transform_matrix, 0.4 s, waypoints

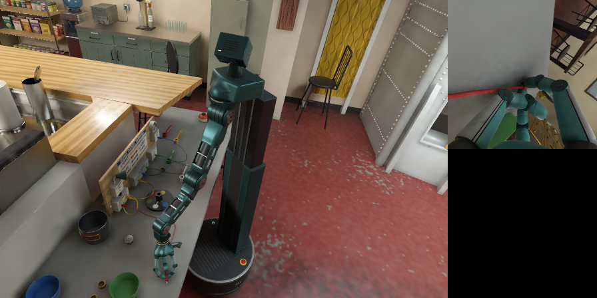R 503 252 7, 25 71 -66, 21 62 75, 20, tips 0 29 106, 11 7 148, -12 7 147. Base. Camera 734 875 1269, -49 -62 -61, -82 57 8
matrix: -0.944 0.215 0.252 0.503 0.331 0.622 0.710 0.252 -0.005 0.753 -0.658 0.007; gripper: 0.020; thumb: 0.000 0.029 0.106; index: 0.011 0.007 0.148; middle: -0.012 0.007 0.147
base: 0.000 0.000 0.000

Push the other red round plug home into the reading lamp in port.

matrix: -0.944 0.214 0.252 0.503 0.331 0.622 0.710 0.252 -0.005 0.753 -0.658 0.013; gripper: 0.006; thumb: 0.000 0.029 0.103; index: -0.001 -0.001 0.139; middle: 0.001 -0.001 0.139
base: 0.000 0.000 0.001
